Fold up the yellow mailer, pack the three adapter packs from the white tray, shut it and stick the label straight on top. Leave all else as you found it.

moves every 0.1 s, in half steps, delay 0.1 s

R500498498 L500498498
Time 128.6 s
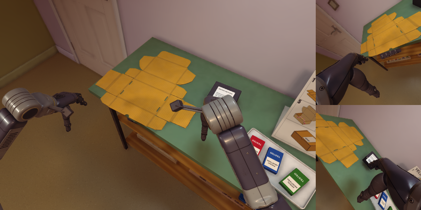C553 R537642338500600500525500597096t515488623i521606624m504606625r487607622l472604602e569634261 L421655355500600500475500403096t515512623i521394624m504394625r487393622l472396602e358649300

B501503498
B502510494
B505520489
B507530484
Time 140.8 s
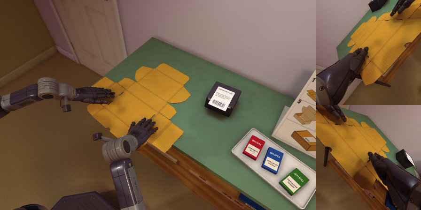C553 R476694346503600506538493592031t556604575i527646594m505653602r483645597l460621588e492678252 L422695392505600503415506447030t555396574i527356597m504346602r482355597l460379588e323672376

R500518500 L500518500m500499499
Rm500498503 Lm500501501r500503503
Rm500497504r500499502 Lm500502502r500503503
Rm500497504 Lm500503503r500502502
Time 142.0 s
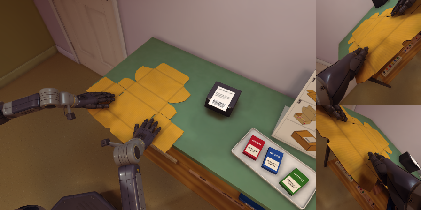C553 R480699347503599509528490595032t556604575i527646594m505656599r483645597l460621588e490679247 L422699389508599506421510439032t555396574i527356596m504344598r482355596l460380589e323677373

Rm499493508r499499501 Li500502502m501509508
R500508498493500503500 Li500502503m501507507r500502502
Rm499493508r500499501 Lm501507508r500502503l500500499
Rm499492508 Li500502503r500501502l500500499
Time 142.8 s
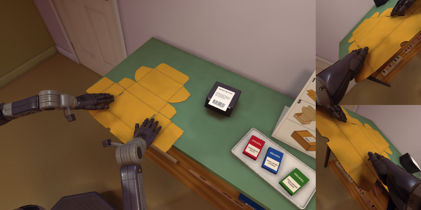C553 R481699348503599510527489596032t556604575i527646594m504655600r482645598l460621588e490679246 L422699387507600506422510438031t555396574i526356596m503344598r482354596l461381590e324678372

Rm499491510l500499500 L489508462i501502502m503509510r501502502
L483508465m503507508r501502503e494500499
Rm499491510l500502497 L478508467m503508509
Rl499504495 L476508470
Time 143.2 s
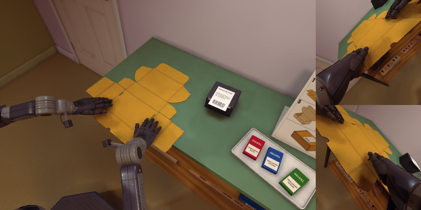C553 R481699348503599511526489596032t556604575i527646594m505654601r482644598l461618591e490679246 L420699379508599507422510438031t555396574i527357597m505345599r483355597l461380588e322680370

Rr500501500 L478508473m501508510r500501501
L481508477m501509510
L485508480m501510511
Rm498490510r500500499 L486508484m501509510r499502502
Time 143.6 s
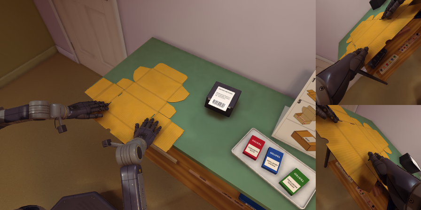C553 R481699348503599511526489596032t556604575i527646594m505655601r482645597l461620589e490679246 L416699375508599506422510438031t555396574i527356597m505344599r483355597l461379588e320681368

Rm497490510r500499500 L490508488m500510510
Lm500510511r499502502
Rm496489511 Li499502501m500511511
L495508495m500512512r499502502
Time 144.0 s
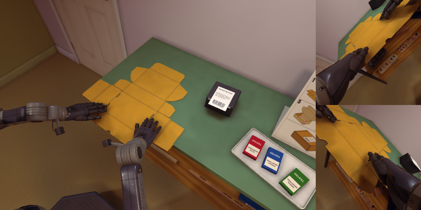C553 R481699348503599510526489596032t556604575i527646594m506655600r482644597l460620589e491679246 L416699373508600506422510438031t555396574i527357597m505344599r483355597l461379588e320681368

Rm496488511
R501504496 L496504497i499501501m499513513r499502502
R501494496492502503500m496488512 L499494504i499500500
R499474496m496488512e524472518 L503474508m499513513
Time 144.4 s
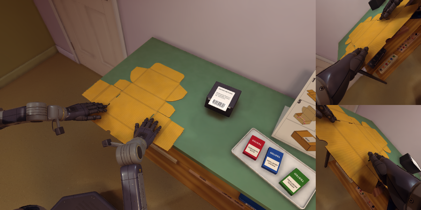C553 R481699348503599510526489596031t556604575i527646594m505654601r482644597l460620589e491679246 L416699373508600506422510438030t555396574i527358597m505345600r483356598l461379588e320681368

R499446496m497488511e533458525 L501446506i500500501r500499500
R498430498 L500432502i501500501m498508507r500498498
R496436497m502506495 L500438498i501499500m500495495e527460536
R496458497m503511490 L498458498m500491492e517470525
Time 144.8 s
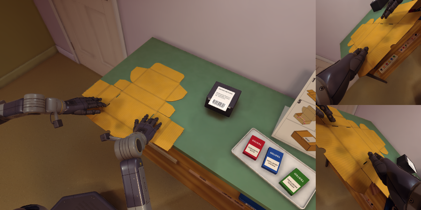C553 R481687348502600507527493596025t556604575i527646594m502641613r482644597l460620588e497670252 L416687375506600504422507438023t555396574i527358598m504358613r482356599l461379588e326674377

R498480498m502511490 L498480498m500490491r501501500
Lm500494494r501501500l500501501
Lr500497496l500498497
Lr499495494
